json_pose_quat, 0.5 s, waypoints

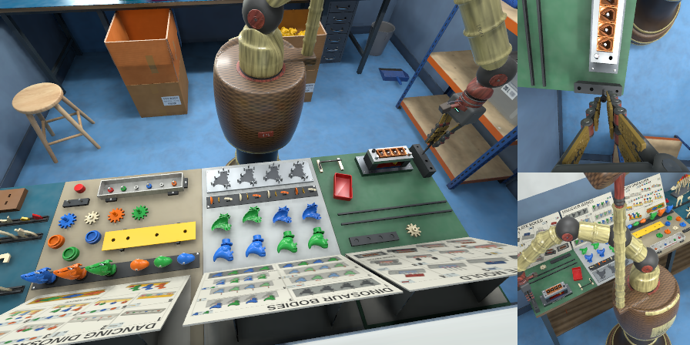R 362 595 118, 0 0 -100, -99 -12 0, 12. Base. Camera 877 -134 800, -56 10 -83, 14 99 2
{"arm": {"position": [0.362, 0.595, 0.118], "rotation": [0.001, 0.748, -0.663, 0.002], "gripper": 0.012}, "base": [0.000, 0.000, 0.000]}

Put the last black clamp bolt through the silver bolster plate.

{"arm": {"position": [0.355, 0.513, 0.175], "rotation": [0.005, 0.702, -0.712, -0.002], "gripper": 0.000}}
